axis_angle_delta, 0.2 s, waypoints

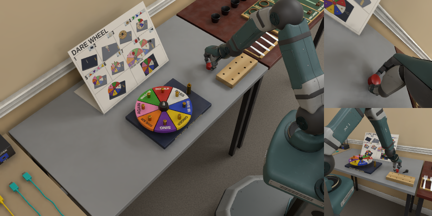R 532 -303 17, 4 -3 -100, 82 -56 5, 14, tips 15 26 124, 15 67 125, 6 43 71. Base. Camera 158 861 1224, 29 -55 -78, -88 -47 -1

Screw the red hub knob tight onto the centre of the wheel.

position: 0.0 0.1 0.5; rotation: 0.63 -0.45 0.63 0.1; gripper: 0.0; thumb: 0.1 1.3 -0.3; index: 0.2 -1.2 -0.3; middle: 0.0 0.0 -0.3
base: 0.0 0.0 0.0
